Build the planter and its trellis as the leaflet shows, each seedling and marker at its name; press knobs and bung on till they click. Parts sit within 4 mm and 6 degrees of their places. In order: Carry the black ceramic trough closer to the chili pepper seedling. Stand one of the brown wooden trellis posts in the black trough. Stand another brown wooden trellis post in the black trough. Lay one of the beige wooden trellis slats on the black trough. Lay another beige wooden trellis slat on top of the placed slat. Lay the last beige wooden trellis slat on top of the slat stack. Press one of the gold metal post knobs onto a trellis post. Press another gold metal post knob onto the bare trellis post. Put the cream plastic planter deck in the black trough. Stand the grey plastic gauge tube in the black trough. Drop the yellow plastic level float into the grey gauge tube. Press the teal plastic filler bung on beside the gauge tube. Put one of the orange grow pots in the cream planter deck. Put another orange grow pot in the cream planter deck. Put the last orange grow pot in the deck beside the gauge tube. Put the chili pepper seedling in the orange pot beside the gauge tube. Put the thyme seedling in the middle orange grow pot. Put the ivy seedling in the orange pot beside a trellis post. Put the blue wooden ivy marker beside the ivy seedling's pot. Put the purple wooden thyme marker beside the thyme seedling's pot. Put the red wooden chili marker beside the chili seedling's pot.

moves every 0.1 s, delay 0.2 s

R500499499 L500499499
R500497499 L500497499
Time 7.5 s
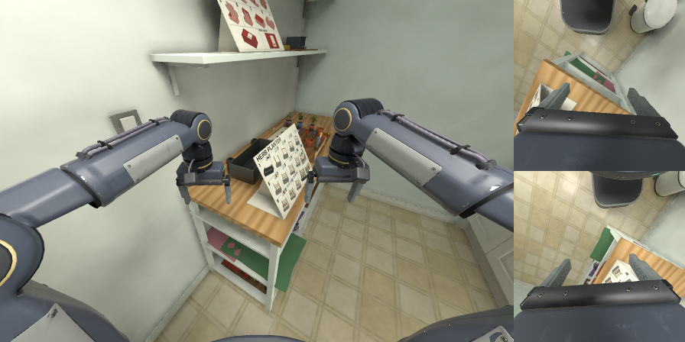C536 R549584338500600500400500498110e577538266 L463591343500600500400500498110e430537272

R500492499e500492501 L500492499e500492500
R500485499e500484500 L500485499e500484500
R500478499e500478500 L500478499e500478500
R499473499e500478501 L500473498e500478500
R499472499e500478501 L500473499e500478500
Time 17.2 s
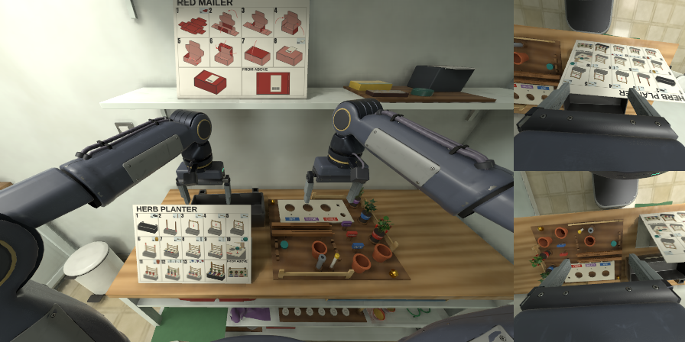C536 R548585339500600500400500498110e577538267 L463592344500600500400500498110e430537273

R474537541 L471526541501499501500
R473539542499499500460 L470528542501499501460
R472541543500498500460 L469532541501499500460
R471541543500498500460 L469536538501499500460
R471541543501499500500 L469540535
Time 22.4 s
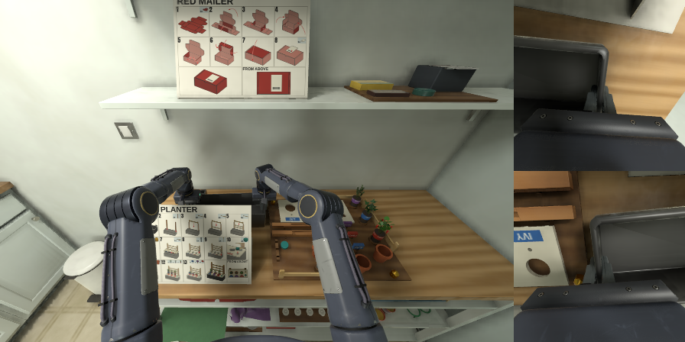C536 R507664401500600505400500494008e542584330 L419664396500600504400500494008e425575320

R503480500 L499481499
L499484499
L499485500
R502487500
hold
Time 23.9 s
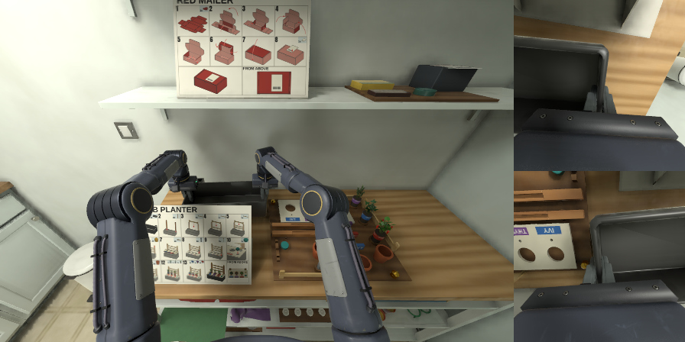C536 R508642399501600503400501494008e542577326 L420642394501600503400501494008e427568315

R520460489 L516460494502501500500
R522462487502502500500 L518463493502501500500
R524463486502502500500 L520464492502502500500
R525466485502502500500 L521465491
R524469486501502501500 L520468491501501500500
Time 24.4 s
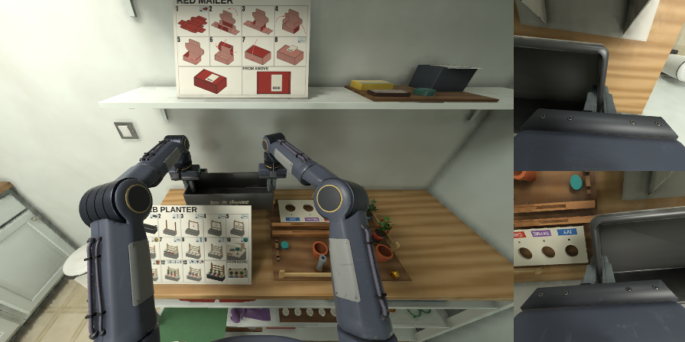C536 R515626395500600504400501496008e548567320 L428626392500600503400500497008e430561311

R520473489 L516473493501501500500
R514479492502501500500 L510480495
R507486495 L504486497
hold
R503491499
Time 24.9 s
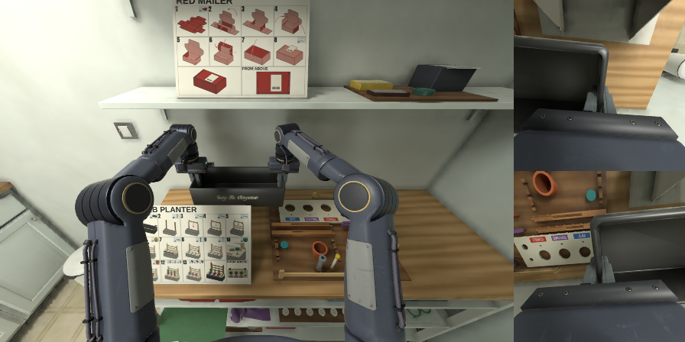C536 R525616390500600503400500499008e555559314 L437616389500600503400500500008e434557308

hold
hold
B500496500
B500489500
B500480500
B500472499
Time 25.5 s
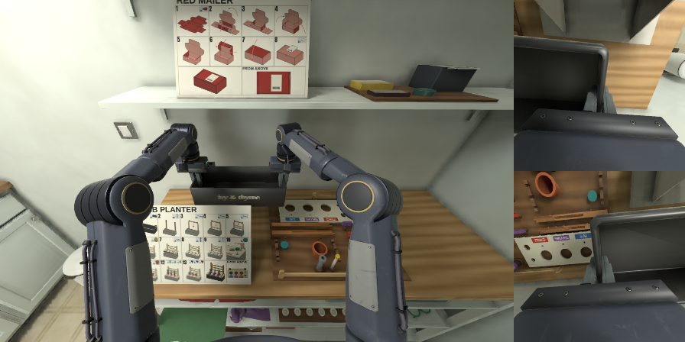C536 R526615389501600503400501500008e556559314 L438615389501600503400501500008e434557307

B499465499
B499457499
B499451499
B499445499
B499440499
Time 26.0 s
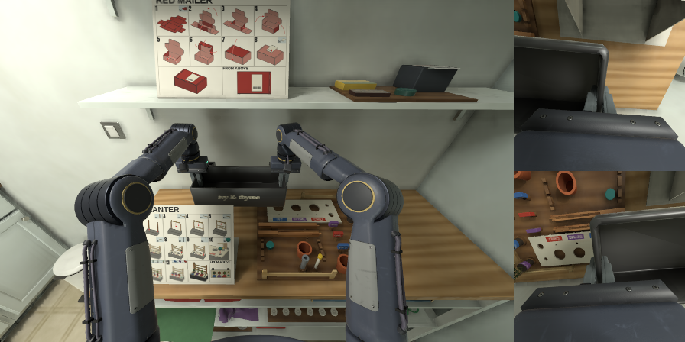C536 R526615389501600503400501500008e554559314 L438615389501600503400501500008e432557307

B499434499
B499431498
B499428498
B499425498
B499424499
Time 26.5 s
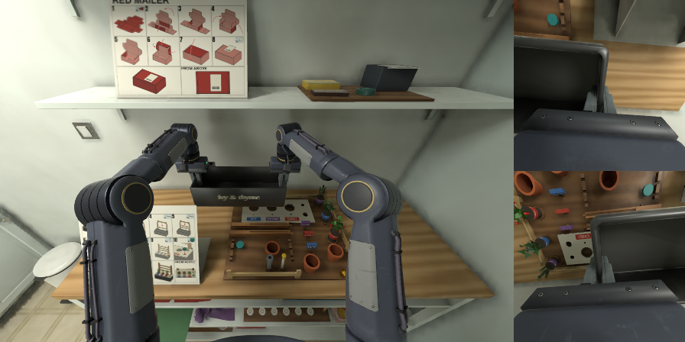C536 R525615389501600503400501499008e552559314 L438615389501600503400501500008e430557307

B499424499
B499427498
B499427498
B499429499
B499435499
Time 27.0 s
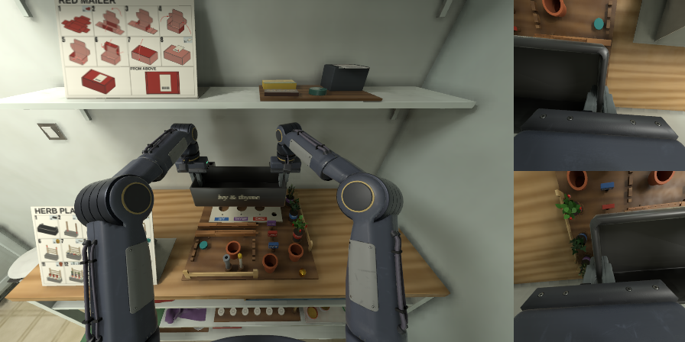C536 R526615389501600503400501500008e552559314 L438615389501600503400501500008e430557307

B499439498
B499444498
B499449499
B500455500
B500463499
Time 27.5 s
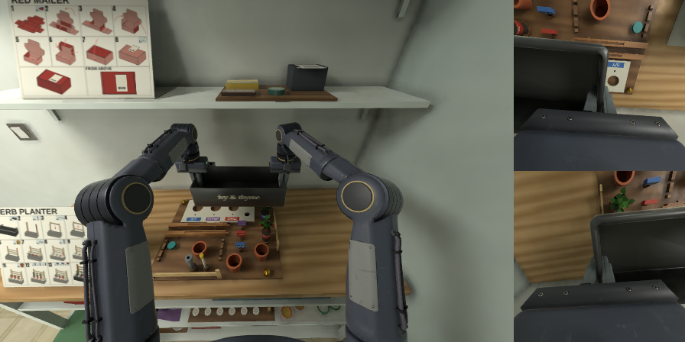C536 R525615389501600503400501499008e553559314 L438615389501600503400501500008e431557307

B500470499
B499480500
B500487500
hold
R500491499
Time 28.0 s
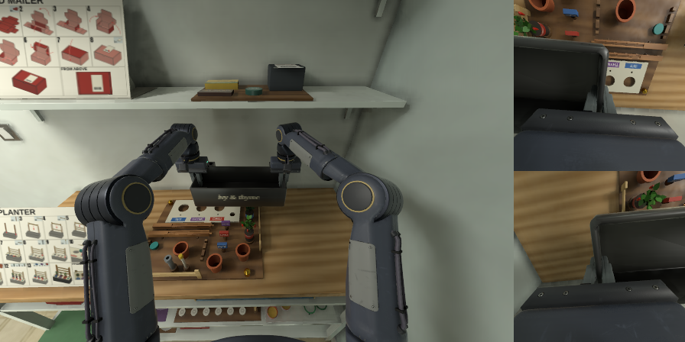C536 R525615389500600503400500499008e554559313 L438615389500600503400500500008e433557307

hold
hold
hold
hold
hold
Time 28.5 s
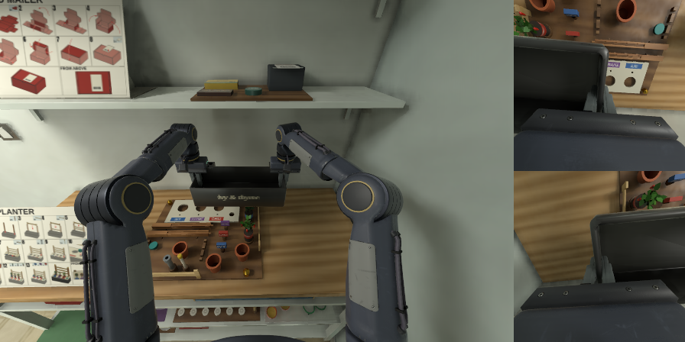C536 R525615389501600503400501500008e556559314 L438615389501600503400501500008e434557307

R500494498500500500500 L500494498500500500500
hold
hold
R501492498
hold
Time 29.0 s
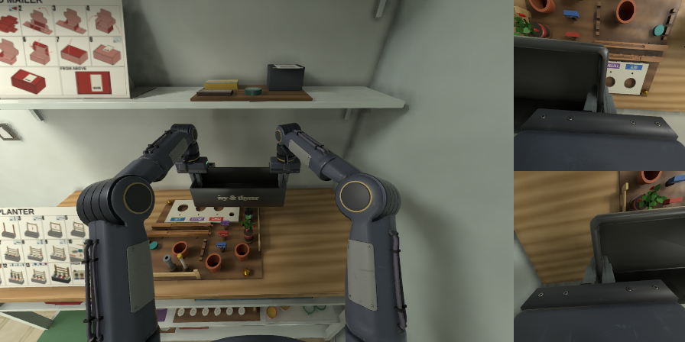C536 R525616389501600502400501500008e555559314 L438616389501600502400501500008e434557308

L501493498
hold
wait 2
L500493497
hold
hold
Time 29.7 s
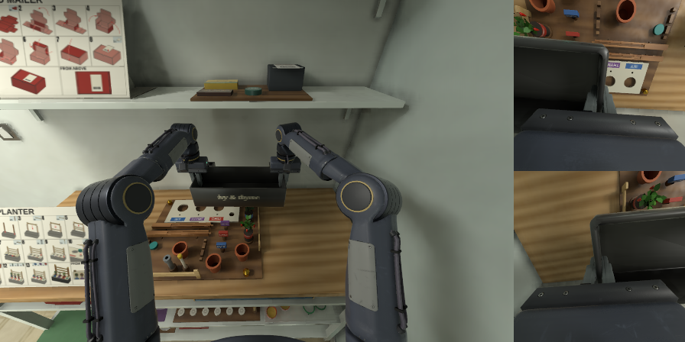C536 R525615389500600503400500500008e556559314 L438615389500600503400500500008e434557308

hold
R512494492 L511494491
R523495485 L523494484
R536494478501500500500 L535494477501500500500
R540494475 L540494474
R541494474 L541495473
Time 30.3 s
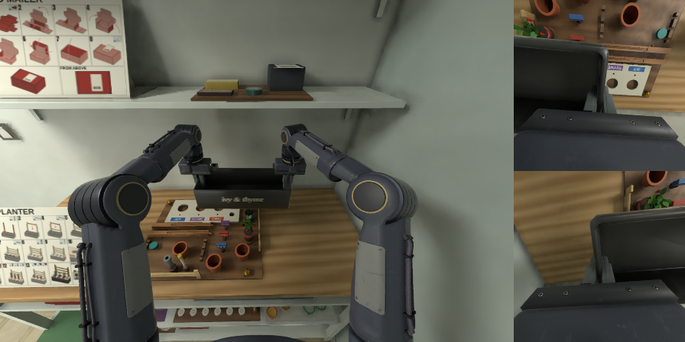C536 R531616385500600503400500499008e560556311 L444615385500600503400500500008e435554305

R541495474 L541495473
R540494475 L540495474
R541495474501500499500 L541495474501500500500
R541495474 L541495473
R540494474 L540495473
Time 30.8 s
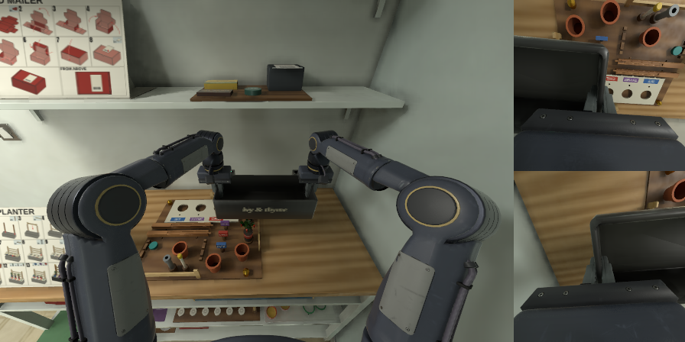C536 R552616374500600503400500499008e572549297 L464616373500600503400500499008e440547297

R540494475500500499500 L540495474
R539495475 L539495474
R540495474 L540495474
R540495474500500499500 L539495474
R540496474 L540497473501500500500
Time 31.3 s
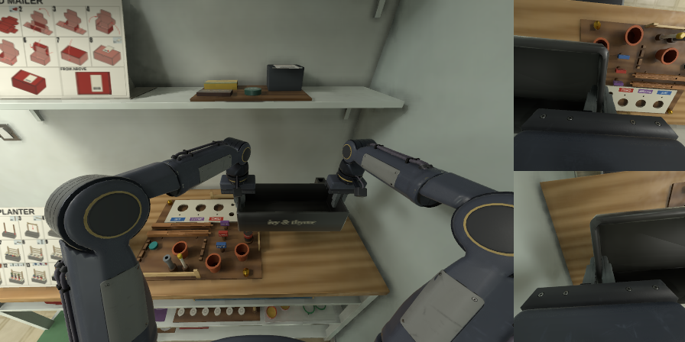C536 R573616362500600504400500498008e580544283 L486616360500600503400500499008e445543291

R539499475 L539500474
R535506477500500499500 L535507476
R530514479 L530514478
R523524482 L523524481
R517530485 L516530485
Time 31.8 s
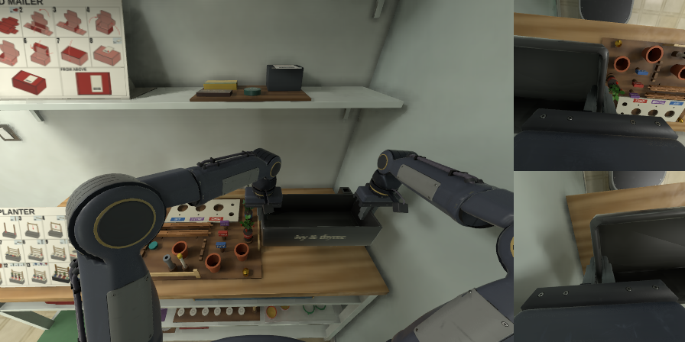C536 R593620350500600504400500498008e583542272 L506620348500600504400500498008e453542290

R510533488 L510533489
R506532491 L506531492
R503530494 L503529494501500500500
R503529495 L502529494
R502528496 L502528496
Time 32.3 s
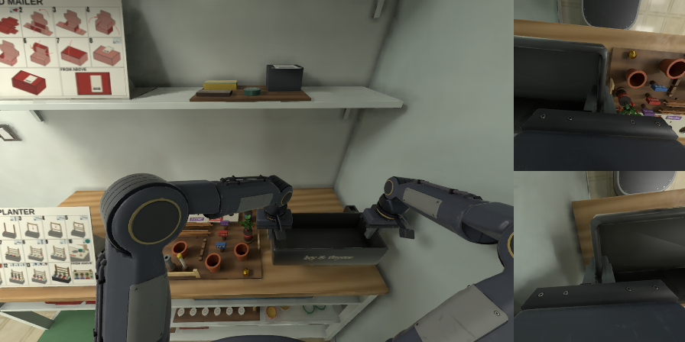C536 R601638344500600504400500498008e585543273 L513638342500600503400500498008e460544293

R501530496 L501530497
R500529497 L500528498
R499527498 L499526498
R499520498 L499520498
R499513498e508510510 L499514498
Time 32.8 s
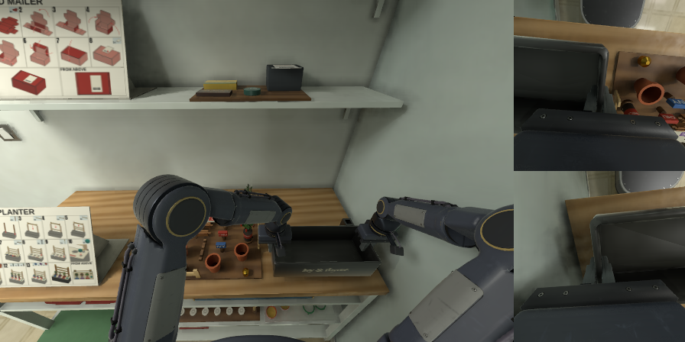C536 R602657343500600504400500498008e588547280 L514656341500600503400500498008e466549298

R499503499e506506505 L499503499
Re502503503
hold
hold
hold
hold
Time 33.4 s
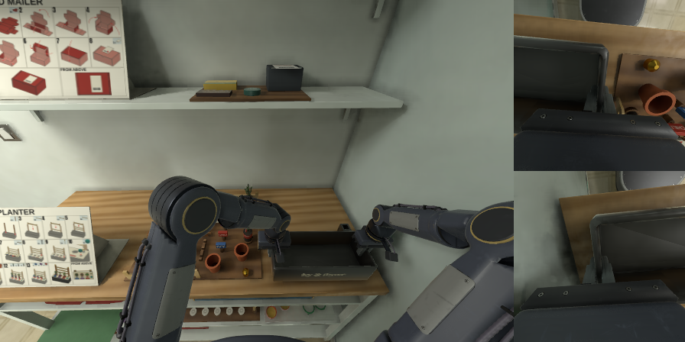C536 R602664343500600504400500498008e591550284 L514663341500600503400500498008e469552302

R498494498 L498494499
R497493498 L498495500
hold
R498494499 L499494499501500500500
L499494499
hold
R499495499 L499496499
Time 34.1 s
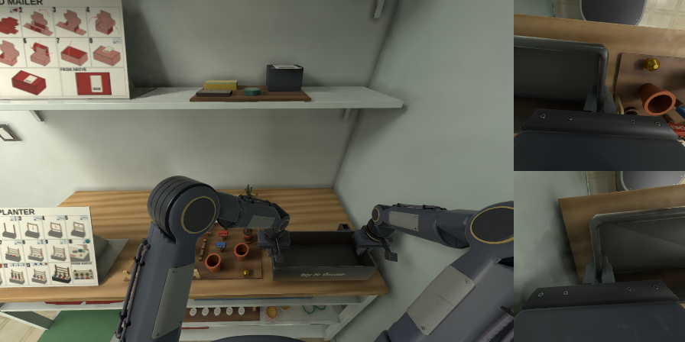C536 R602663343500600503400500498008e591550284 L514663341500600503400500498008e468552302

R499498499 L499498499
R499500498 L499500499
R499500498 L499501499
R499494499 L499494499500500500500
L499494499
hold
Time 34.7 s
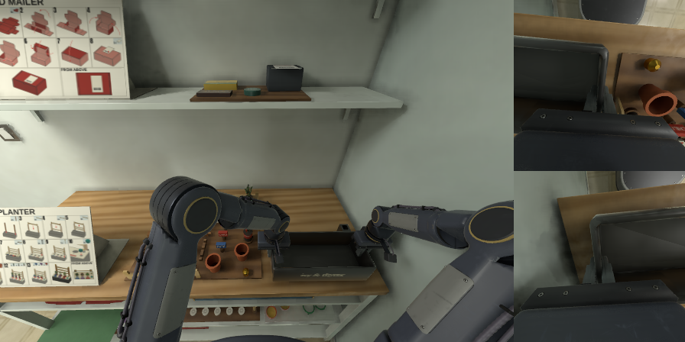C536 R602665344500600505400500498008e592551285 L514665342500600504400500498008e469553302

hold
hold
hold
R499499499500500500532 L499499499500500500532
hold
hold
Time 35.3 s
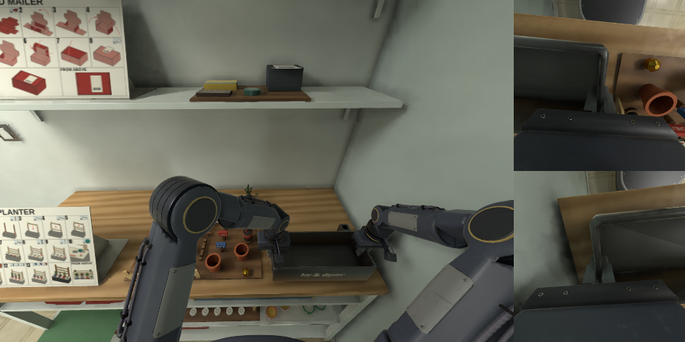C536 R602664343500600503400500498008e591551285 L514664341500600503400500498008e469553302

hold
hold
hold
L499500498500500500500
hold
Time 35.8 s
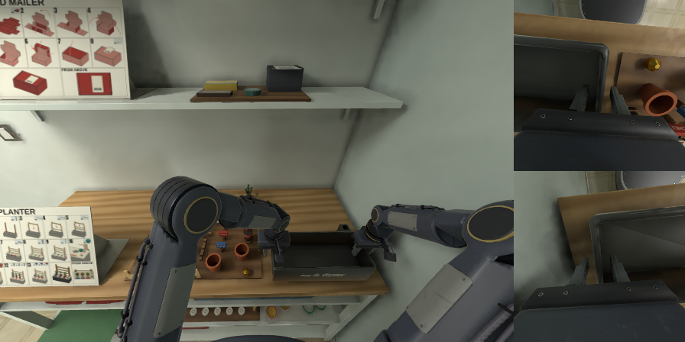C536 R602664344500600504400500498040e592551286 L514664342500600503400500498040e469553303

R499496498 L499496498
R499485498 L499486499
R499473498 L499474498
R499465498 L499465498
R499464497 L499464498
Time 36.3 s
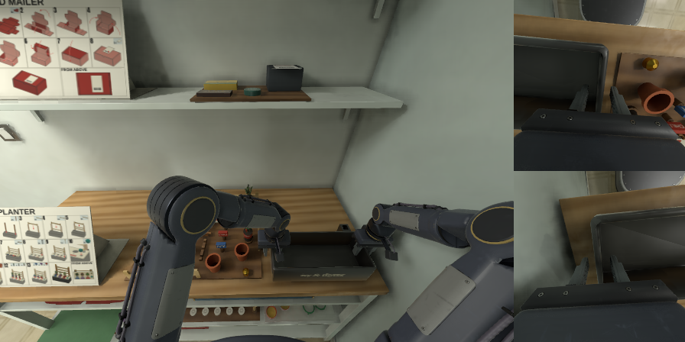C536 R602661343500600503400500498040e591550285 L514661342500600503400500498040e468552302

R499471498 L499471498
R499481498 L499481498
R500490499 L499490499
hold
hold
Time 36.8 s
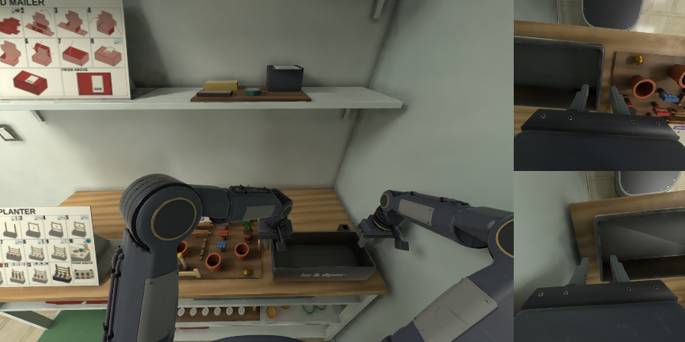C536 R602647343500600504400500498040e588545277 L514647341500600503400501498040e464547296

hold
hold
R498498499
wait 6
L488495497500501500500
R497499499 L476489494500503500500
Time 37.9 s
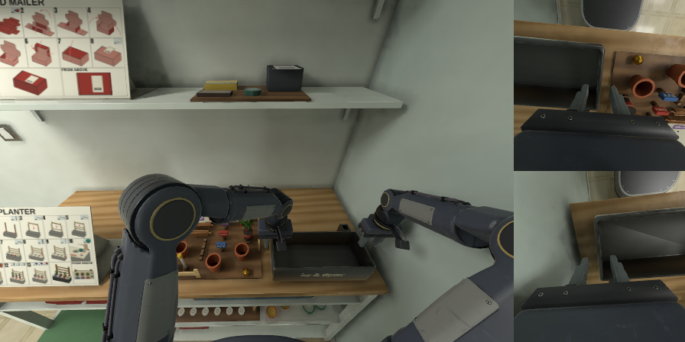C536 R602647343500600503400500498040e588545277 L514647341500600503400500498040e463546296

R486498499499502501500 L462482491500504501500
R472496500498505503500 L452478488500505501500
R456494500496508505500 L445476486500506501500
R442493500494510506500 L441474485500506500500
R435494500493511506500 L442474485501506500500
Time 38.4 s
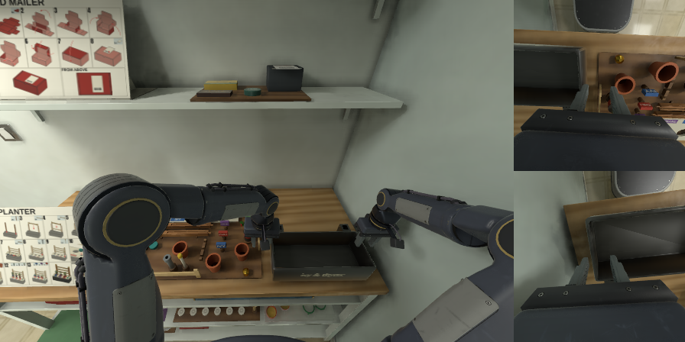C536 R597646343498600502400498501040e587545277 L500641338500600504400500503040e452541289

R431495501493512507500 L441475484501506500500
R431495501493512507500 L442476484501506500500
R429496500493512507500 L441475483501506500500
R430497500493512507500 L442476483502506500500
R431497499493513507489 L443477483502506499500
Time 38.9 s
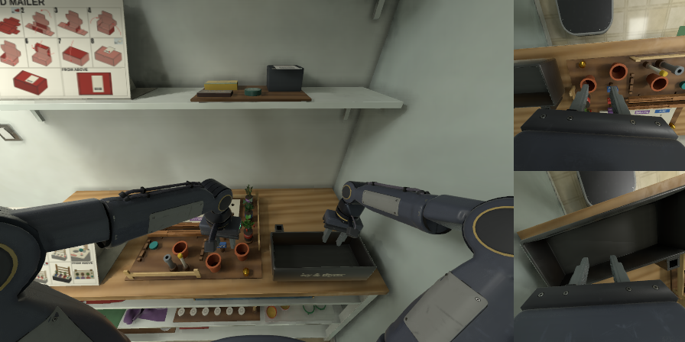C536 R564644344486599492403489522040e582544283 L471628330501600505401500515040e430536268

R431497499493513506500 L442477482502506499500
R431496499493513506500 L442477482503506499500
R431497500493513506500 L442478481504506499500
R430497500493514505500e480508524 L442478481504505498500
R430497502493515505500 L442478481504505498500
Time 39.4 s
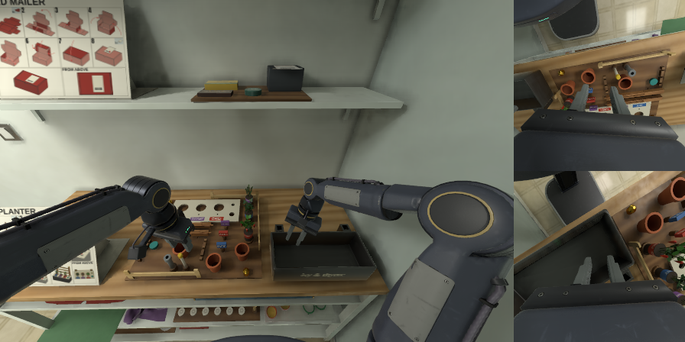C536 R528642343474595483412483545029e574546293 L441616321504599510403501525040e418539243

R432498504493515505500 L444479481505505499500
R431500507493515506500 L445479480505505500500
R433502509493516506500 L449481481505505500500
R435504513494517506500 L457484484505504499500e496509484
R436507516494517506500 L465487486504503499500
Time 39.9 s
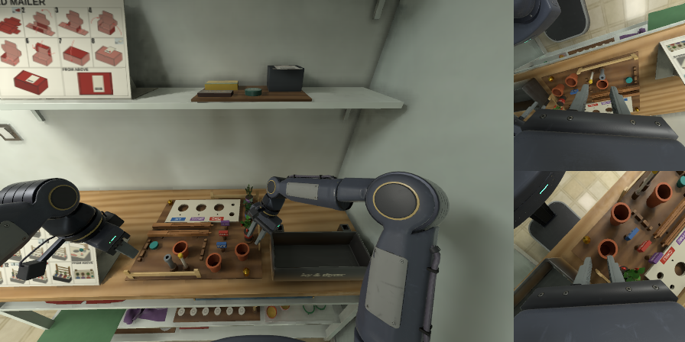C536 R492642345461590479428485568029e561551306 L412606311508598518406502535040e417545223

R437510519493518506500 L475490489503502500500
R440513522493518506500 L484493493
R441516524494519507500 L493496496501501501500
R441519526494520508500
R444521526494520508500 L501499499500500500500
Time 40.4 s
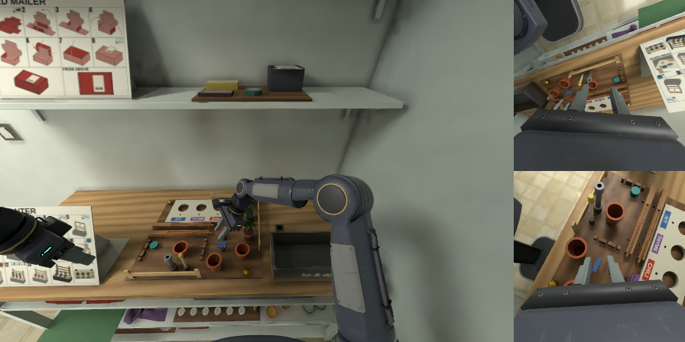C536 R459646353447583482454490588029e542561317 L395600305511597524408500539040e416548218

R448521526494519508500
R455519523495517507500
R464515519496515506500
R476510514498511504500
R485507510499507503500
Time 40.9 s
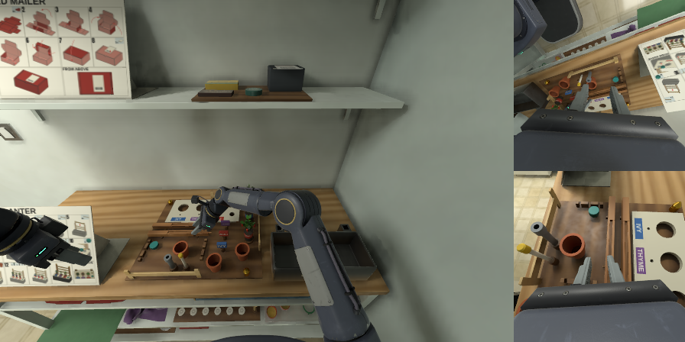C536 R429657365433574492486498599029e523579324 L395599305511597524408500540040e416548217

R494503506
R499501502
hold
hold
hold
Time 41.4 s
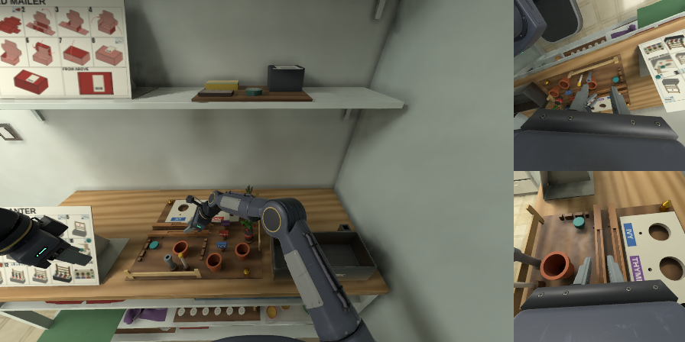C536 R421661369430571497497500600029e517585325 L395599305511597524408500540040e416548217

hold
R502499500 L502499499
R503499500 L504499499
hold
hold
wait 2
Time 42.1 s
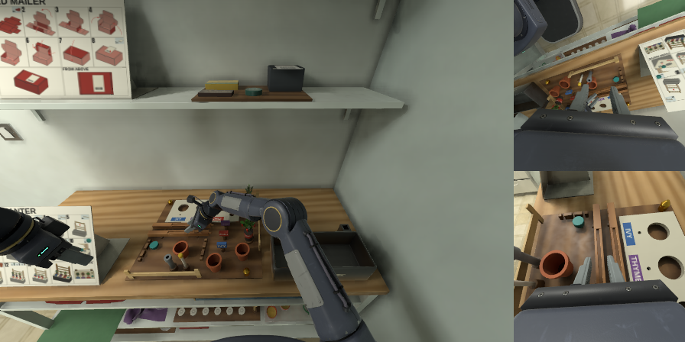C536 R422661369430571498497500600029e518585325 L395599305511597524408500540040e416548217

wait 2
R493506498
R485514498
R480519498
R482517499
R486514499
R491509499500501501500
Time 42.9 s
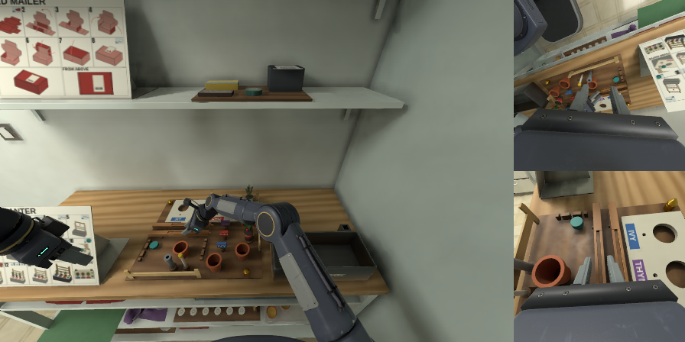C536 R417666369430571497497500600029e513591324 L395599305511597524408500540040e416548217

R495504499
hold
hold
hold
R501499499501500500471
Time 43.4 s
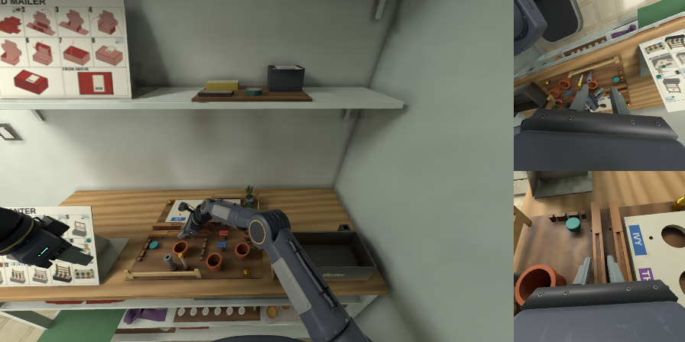C536 R412671369429571498497501600029e508597324 L395599305511597524408500540040e416548217

hold
hold
hold
hold
hold
R501493499
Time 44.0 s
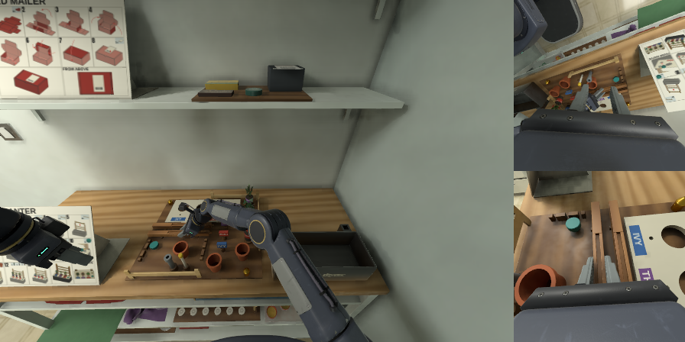C536 R412671369429571498497500600019e508596324 L395599305511597524408500540040e416548217

R502482499
R505473499502496500500
R511472499505490499500
R519471499510484499500
R527470499515478499500
R533469499517474499500
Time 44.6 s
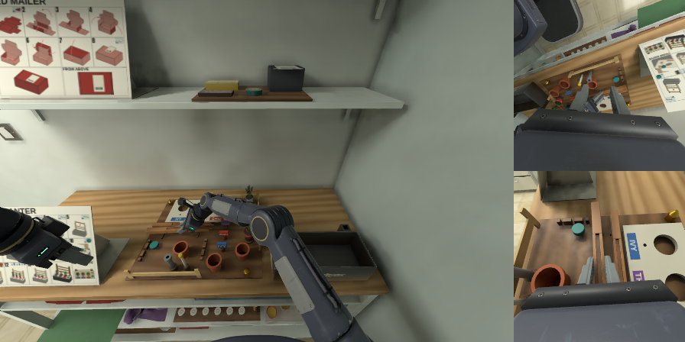C536 R414662369430571496491496600019e510591323 L395599305511597524408500540040e416548217

R537468499519472499500
R540468499520472500500
R542470499520472500500e534480502
R545472498520472500500
R546474497520472500500
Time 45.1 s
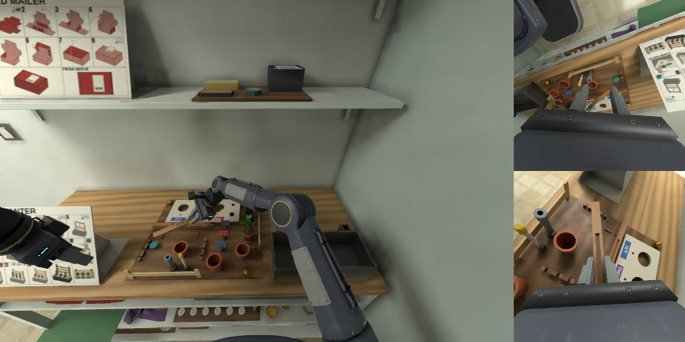C536 R430646369434574489450468581019e524579324 L395599305511597524408500540040e416548217

R547475496520472501500
R548476496520472502500
R548477496520473502500
R549476495521473503500
R547477494521473503500
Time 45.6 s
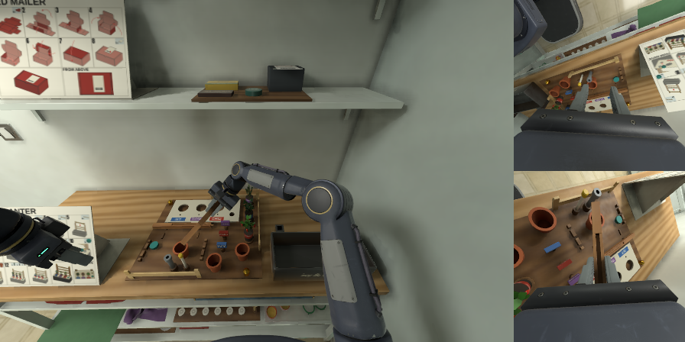C536 R453633368440578485422446531019e543569323 L395600305511597524408500540040e416548217

R548477494522473504500
R548479494522473504500
R547480494522474504500
R547481494522474504500
R546483495522474505500
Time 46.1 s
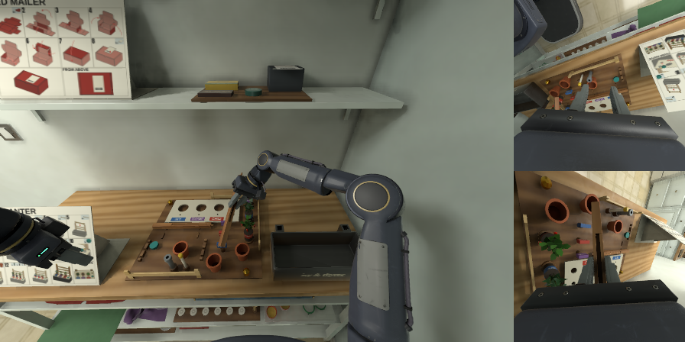C536 R478622367441580487425440471019e563561316 L395600305511597524408500540040e416548217

R544486496522475505500
R544488496523475506500
R540491496523477506500e533503481
R536494497521479506500
R533497497519481505500
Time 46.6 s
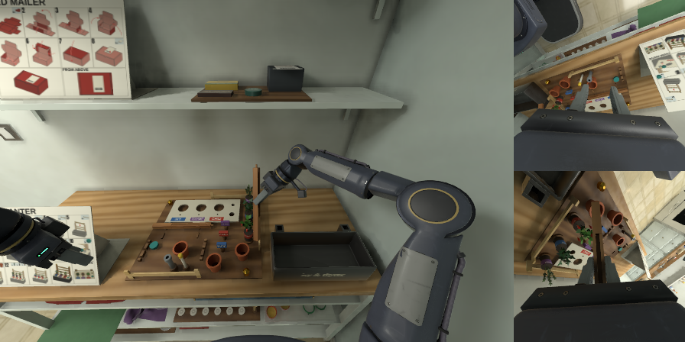C536 R501614365438578492456458421019e582558305 L395600305511597524408500540040e416548217

R529498498518483505500
R525499498516485505500
R523499498515486505500
R519500498513488504500
R514500498510491503500
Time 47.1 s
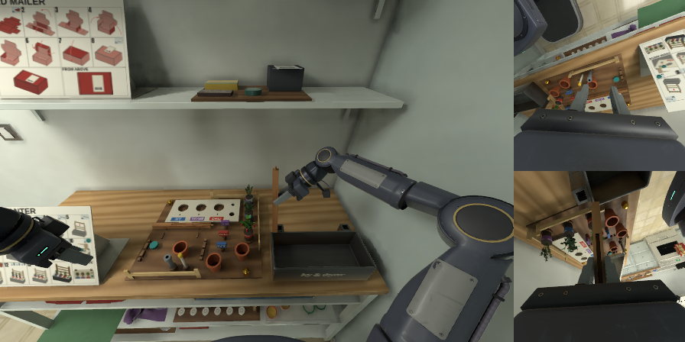C536 R517612364432574497489486402019e595560298 L395599305511597524408500540040e415548218

R508500498506495501500
hold
R501499499
hold
hold
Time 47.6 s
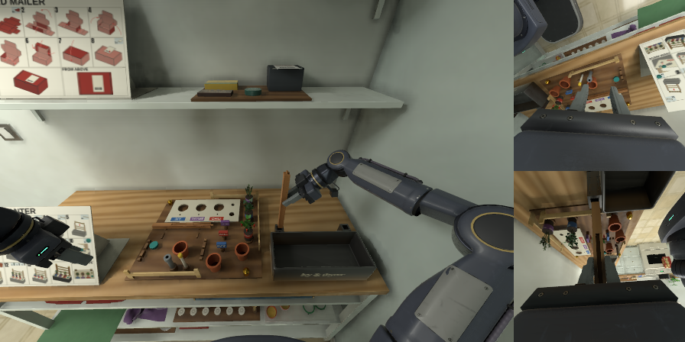C536 R523612364430571499502500400019e600562295 L395599305511597524408500540040e415548217

hold
hold
R499499498500500501500
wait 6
R500501499
R500503499
R500505499
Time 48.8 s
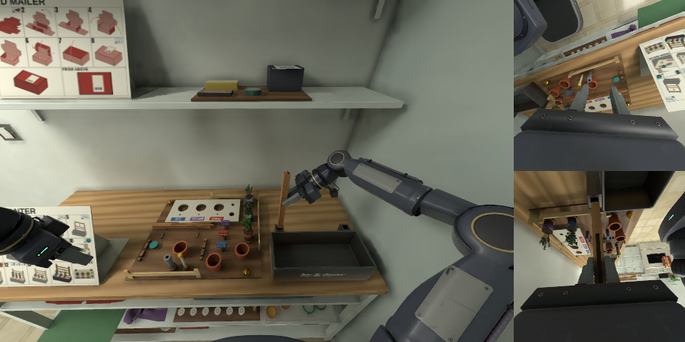C536 R523612364429571499502500400019e600562295 L395599305511597524408500540040e415548217

R500505498
R500505498
R500505498
R500505499
R500505499
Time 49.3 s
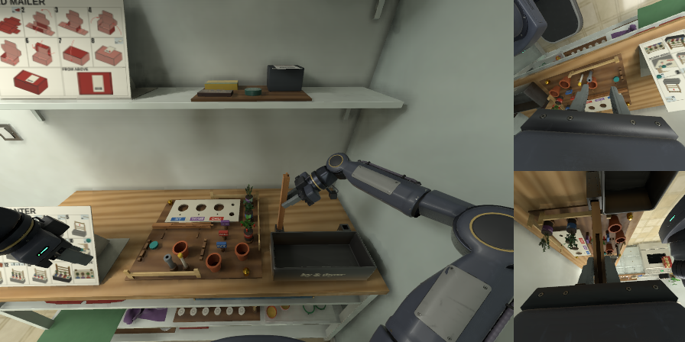C536 R523615364429571499502500400019e600563295 L395599305511597524408500540040e415548217

R500507499
R500499499
hold
hold
hold
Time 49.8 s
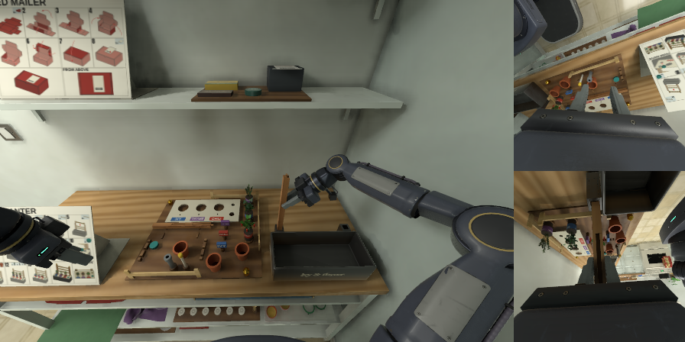C536 R523616364429570499502500400019e600563296 L395599305511597524408500540040e415548218

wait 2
R500500499
R500503499
R500505499
R500508498
R500509499
